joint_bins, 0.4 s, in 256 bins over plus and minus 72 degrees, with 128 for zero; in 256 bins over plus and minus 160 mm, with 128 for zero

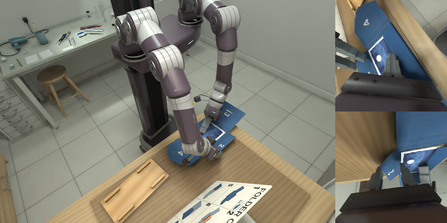R joints 20 66 32 55 -130 -47 35, 499 -213 829, 7 57 -82, -99 11 -1, 49. L joints -30 81 1 93 -63 -38 126, 399 -143 811, 4 -64 -76, -52 64 -57, 0. Torso joints 811. Base. Camera 687 -623 1558, -50 46 -74, 73 68 -7

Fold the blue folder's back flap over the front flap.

129 120 132 135 130 130 124 130 128 128 128 128 128 128 128 0 128 128 128 128
